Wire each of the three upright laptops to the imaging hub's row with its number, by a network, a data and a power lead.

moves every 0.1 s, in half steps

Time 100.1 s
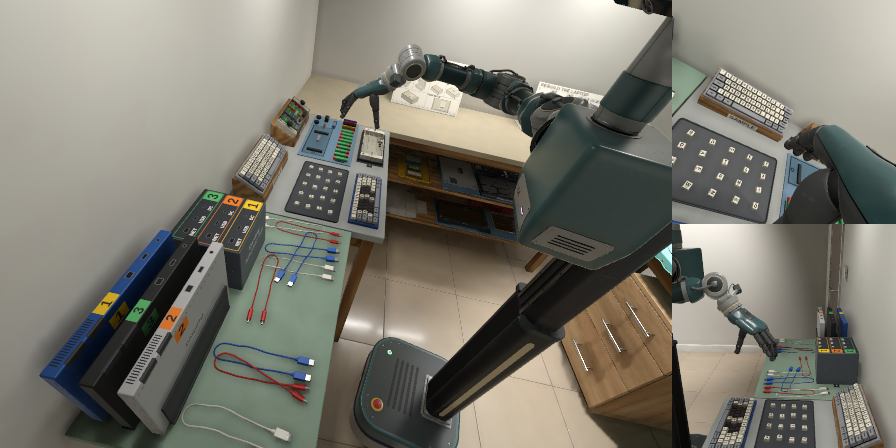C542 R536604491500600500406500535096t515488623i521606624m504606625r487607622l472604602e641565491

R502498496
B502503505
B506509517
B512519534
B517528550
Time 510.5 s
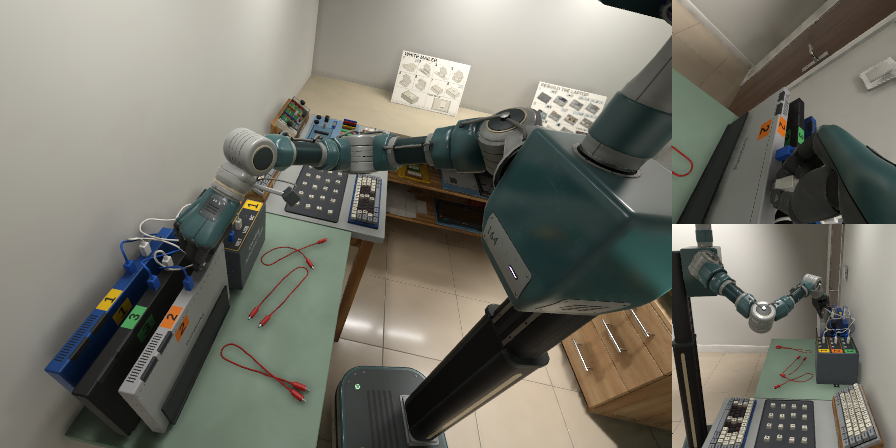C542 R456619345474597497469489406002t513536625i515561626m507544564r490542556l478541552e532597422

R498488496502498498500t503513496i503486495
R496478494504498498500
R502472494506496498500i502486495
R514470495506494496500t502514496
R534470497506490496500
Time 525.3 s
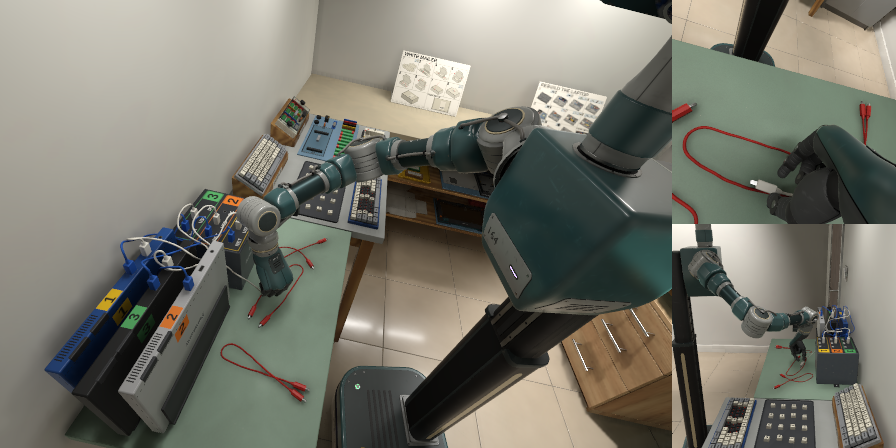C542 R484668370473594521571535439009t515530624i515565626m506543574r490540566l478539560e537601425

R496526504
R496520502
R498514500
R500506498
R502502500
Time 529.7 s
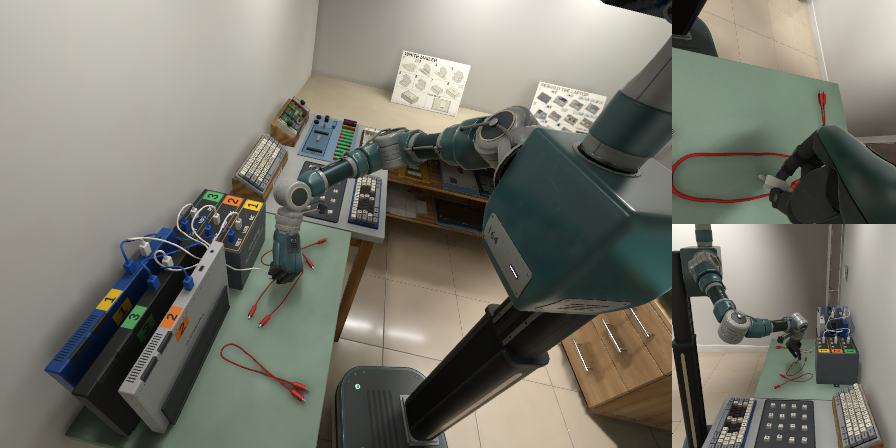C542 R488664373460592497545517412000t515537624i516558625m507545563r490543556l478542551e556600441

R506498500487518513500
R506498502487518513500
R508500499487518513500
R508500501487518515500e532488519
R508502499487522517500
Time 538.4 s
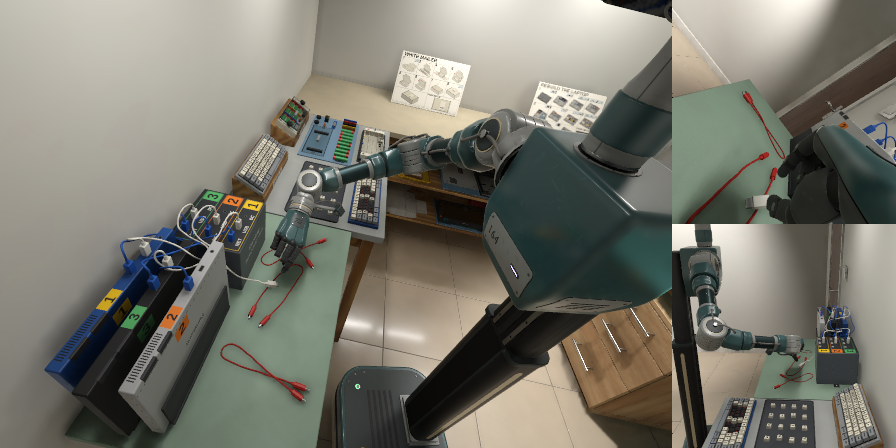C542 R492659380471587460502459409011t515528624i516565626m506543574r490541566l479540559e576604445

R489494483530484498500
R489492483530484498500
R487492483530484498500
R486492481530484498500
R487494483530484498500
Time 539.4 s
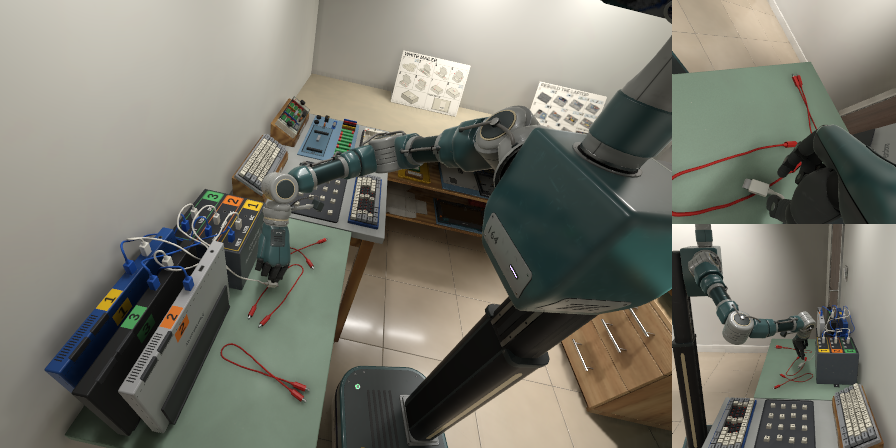C542 R484662374480598502526507404011t515528624i516565626m506544574r490541566l479540559e553602438

R500506498
hold
hold
R502506498502500502500t500501500
R502516500502500506500
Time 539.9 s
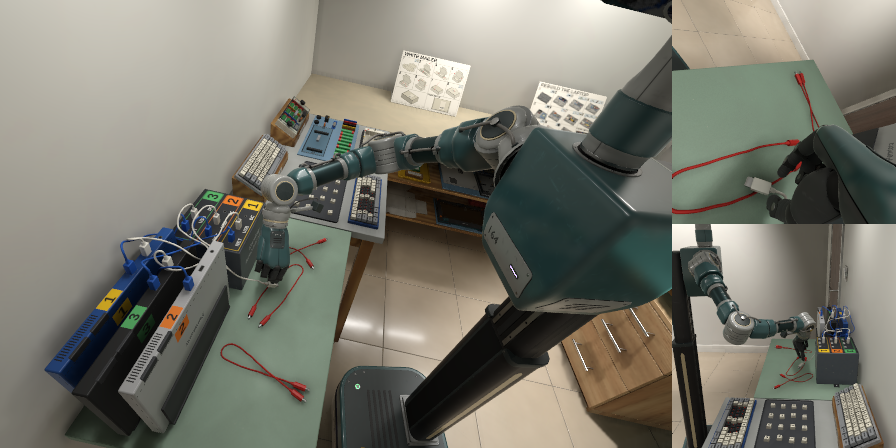C542 R484663374480598503526508404011t515529624i516565626m506544574r490541566l479540559e553602437

R504520500502500506500
R504520500502500506500
R502518498
R502520500502500504500
R502516498
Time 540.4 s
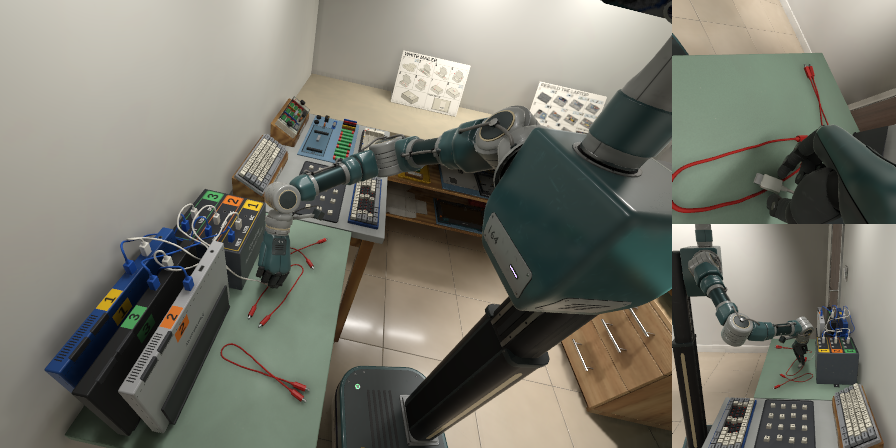C542 R484669375476597505525511404010t515529624i516565626m506544574r490541566l479540559e555604437

R502512498
hold
hold
hold
Rt500505500i500494500
R500500498
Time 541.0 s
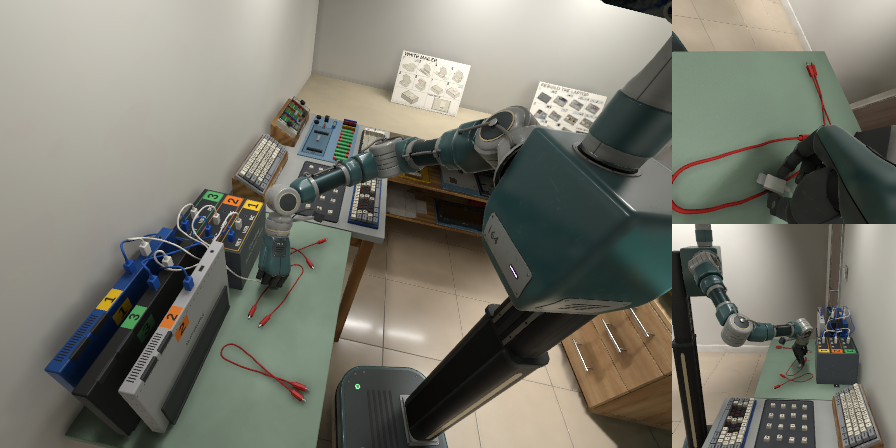C542 R484670375475597505525511404007t515532625i516563626m506544574r490541566l479540559e555605436

Rt500505500i500493500
Rt500505500i501493500
Rt500505500i500498500
Rt501503499i501495498
Rt501504498i501493497m500500497r500500498l500500498
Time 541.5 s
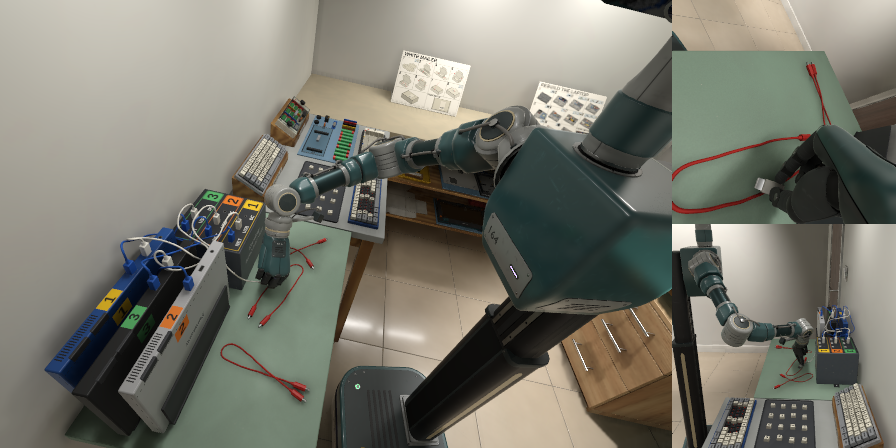C542 R484670375475597505525511404000t515537624i516556625m506544574r490541566l479540559e554605436

Rt501502498i501495498r500500497
Rt500504499i501495499m500500497l500500497
Rm500500497r500500497
Rm500500497r500500497l500501498
Rm500500497l500501498
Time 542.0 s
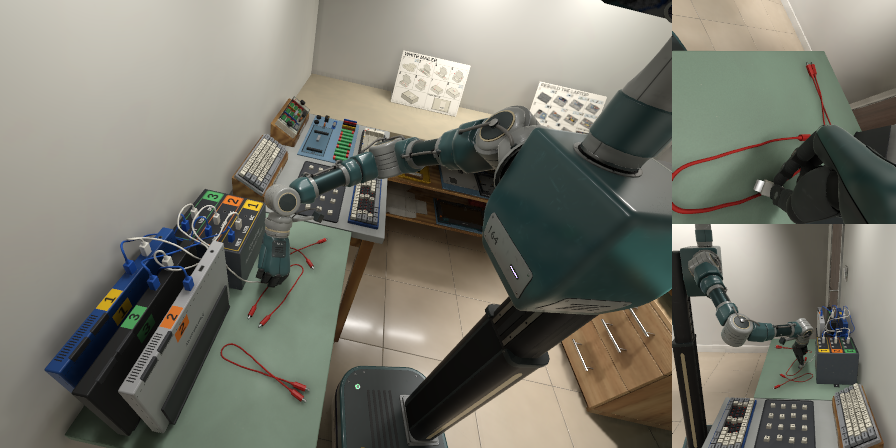C542 R484670375475597505525511404000t515539624i517553625m506544569r490541561l478540555e554605436

R502500500t500503499i500496498m500500497r500501498
Rt500502499i500498499m500500499r500501500
Rt500499500i500501500m500500502r500500501l500499501
Rm500500502
Rt500498500i500502500
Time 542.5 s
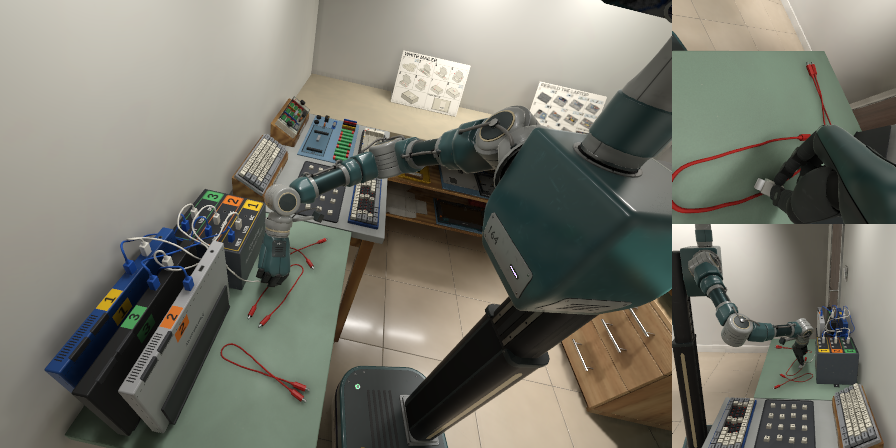C542 R484670375475597505525511404000t515539623i517554625m506544569r490541561l478540555e555605436

Rt500497500i500502500
R502498498t500496500i500503500
Rt500491501i499511501m500500502r500500502l500500502
hold
Ri499507500m500500502l501499502
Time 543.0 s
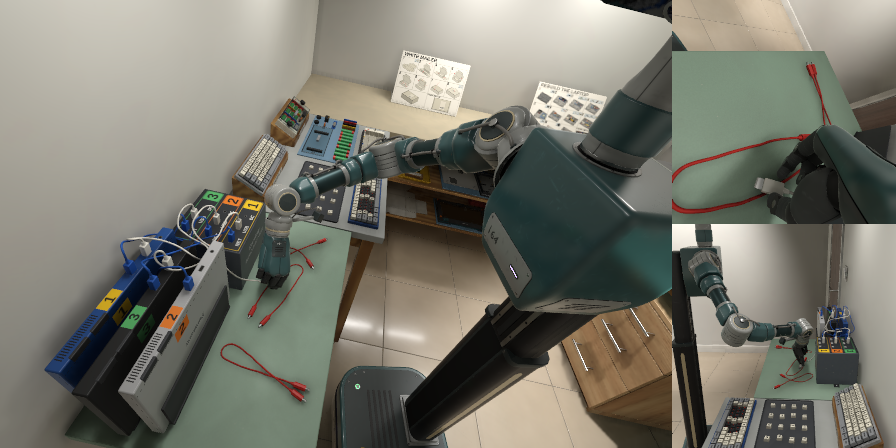C542 R484670375475597505525511404010t515530624i516564626m507544571r490541563l478539557e555605436

Ri499502500m500500502r500500502l501500502
Rt500499500m500500502
Rm500500502r500500502l500500502
R502496498
R504488498m500500501r500500501
R508472497
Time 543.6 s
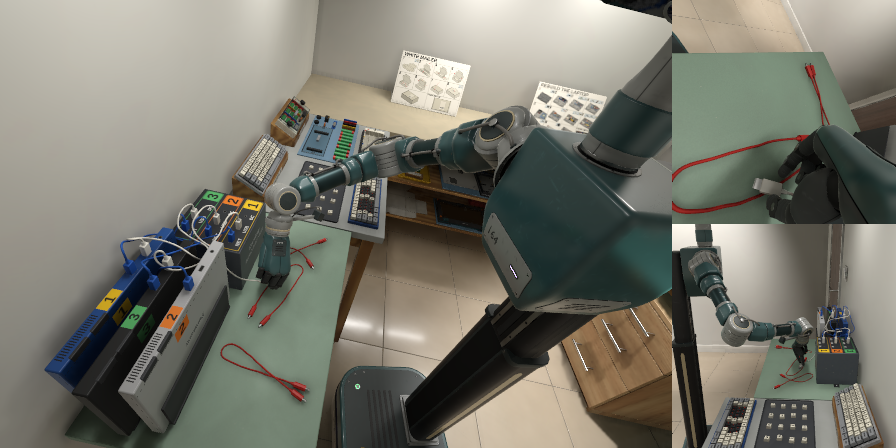C542 R484668375475597505525511404011t515528624i515566626m507544573r491541565l479539560e555604437

R512452497
R512452497
R508474497
hold
hold
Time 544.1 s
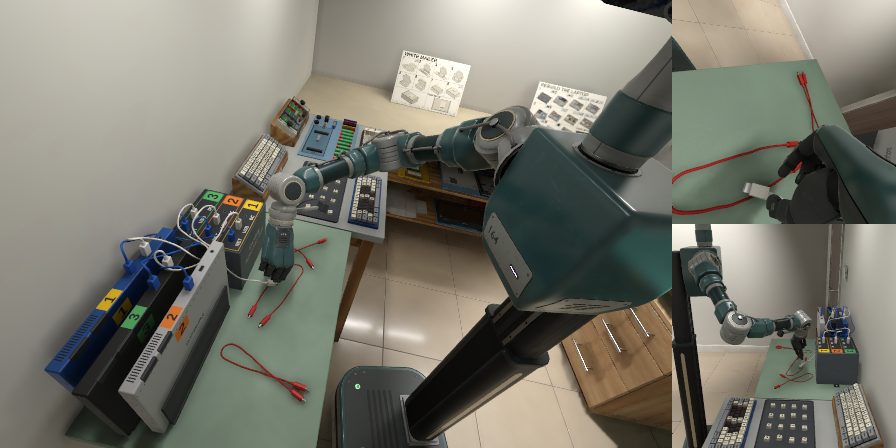C542 R486661375475597505525511404011t515528624i515566626m507544574r491541565l479539560e555601439

hold
R498512498508496499500t500498500i500501500
R494526498518492499500
R492530499524490498500t500499500
R494528498522492498500
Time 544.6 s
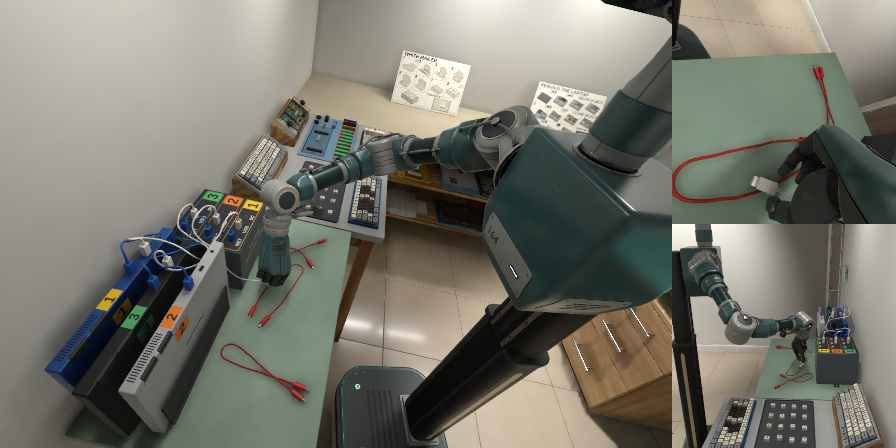C542 R484666375476596515531522407013t515527624i515566626m507544574r491541565l479539560e551603436

R498524500516494499500
R502520500510496499500
R500516500
R500512498
R502508498
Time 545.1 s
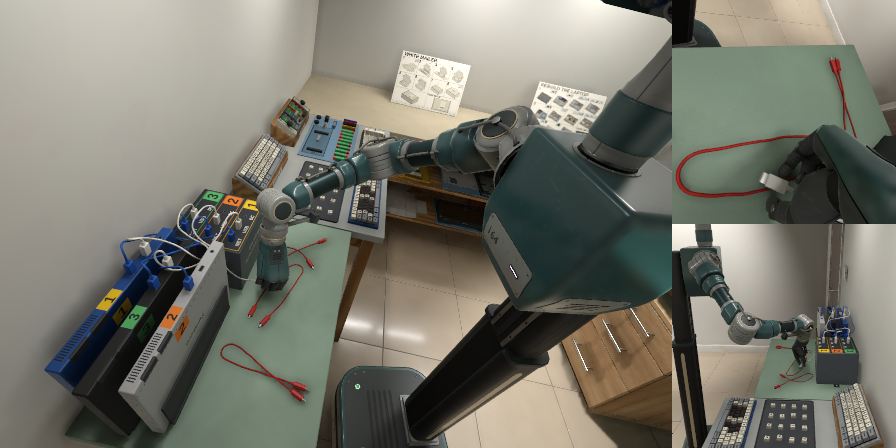C542 R484671375476595521533528410013t515527624i515566626m507544574r491541565l479539560e549604433

hold
hold
hold
R502496498t500505500i500494500
R500496498
Rt500505500i501494500
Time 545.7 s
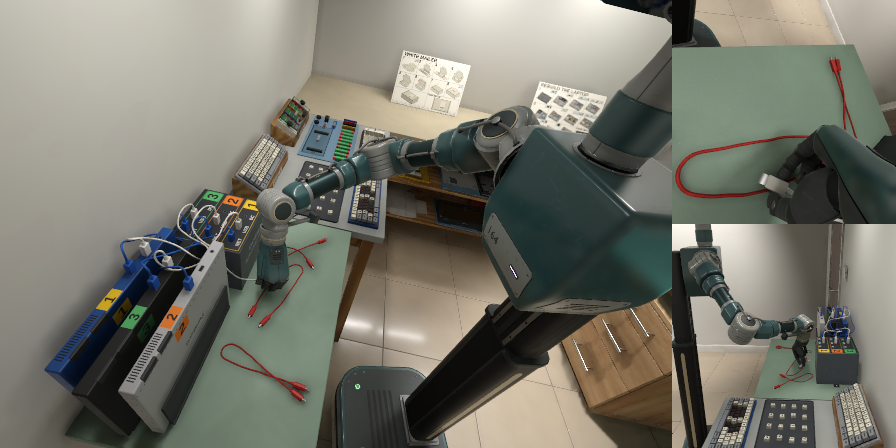C542 R484671375476595521533528410007t515531624i515562626m507544574r491541565l479539560e549604433

Rt500504500i501494500
Rt500504500i501494500
Rt500501500i500498499
Rt500505499i500495498l500500499
Rt501507497i501493497m500500497r499500498l500500498
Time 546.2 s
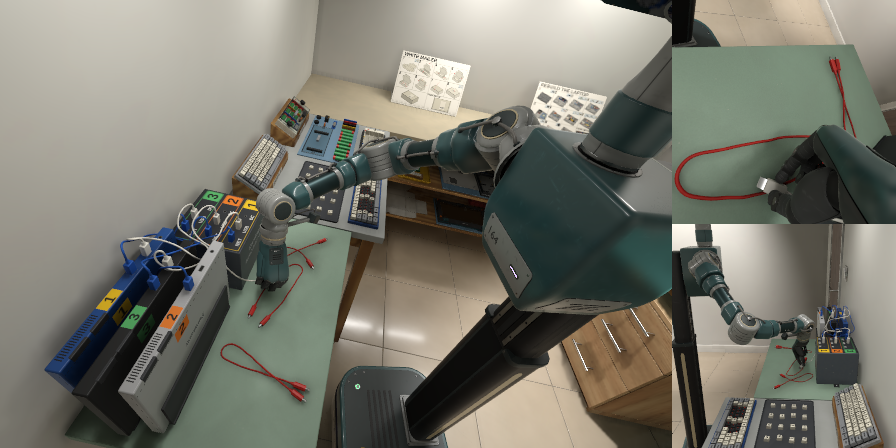C542 R484671375476595521533528410002t515533624i516557625m507544574r491541565l479539560e549604433

Rt500506498r499500497l501500497
Ri501494498m500500497
Rt500504499m500500497r500500497l501501497
Rt500503499i500497499m500500498r500500499l500500499
R502498498t500501500i500499500m500500501r500500501l500500501
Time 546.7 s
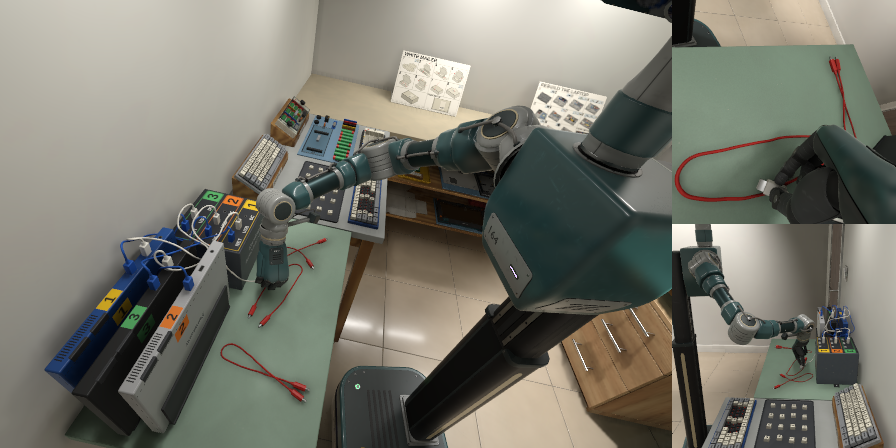C542 R484671375476595521533528410000t515536623i516554624m507544569r490540562l479539556e549604433

R502496498t500499500i500501500
R502494500t500498500i500502500
R502494500t500497500i499503500
Rt500497500i499504500
Rt500496500i499507500m500500501r500500501l500500501
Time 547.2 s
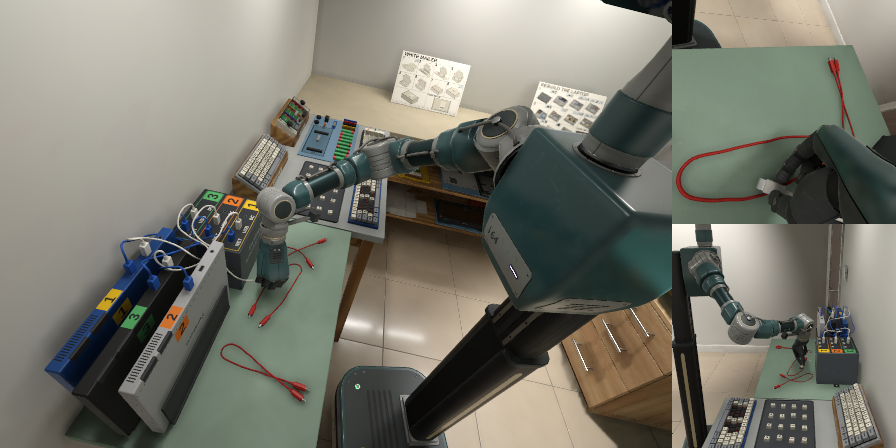C542 R484670375476595521533528410003t515533623i516558624m507544571r490540563l479539557e549604433

Rt500496501i499507501m500500502r500500502
Rt500496501i499506501l500500502
R500498498m500500502r500500502
R498498498494498498500i500502500
R494498500488498497500t500499500
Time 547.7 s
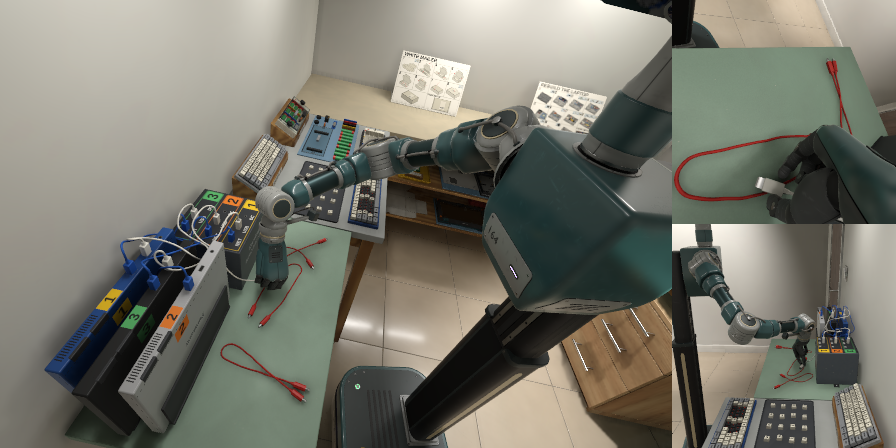C542 R483670375477596518534525409011t515529624i515564625m507544574r490540566l478539559e549604433

R492502503484496495500i500501500
R492504503484496497500
R496508500490498499500
R500508498496500498500
R502506498
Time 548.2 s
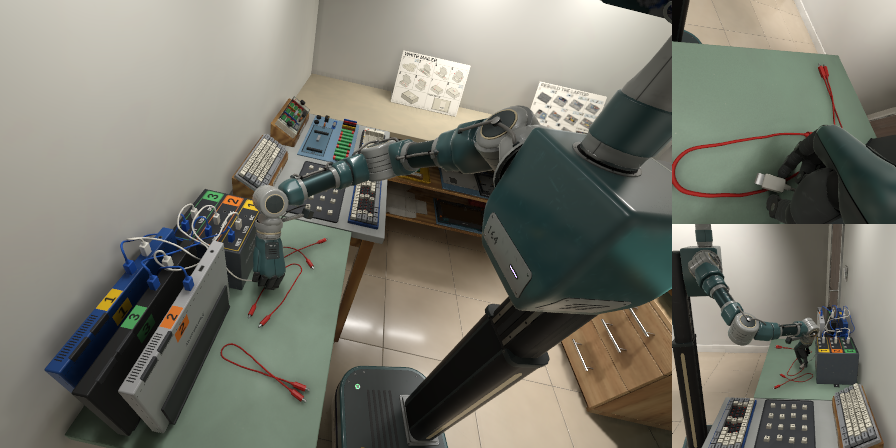C542 R482672375479597508536515408011t515528624i515565625m507544574r490540566l478539559e549605432

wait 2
Rt500501500
R502500498t500505500i500496500
hold
Rt500505500i500496500
Rt500504500i500496500
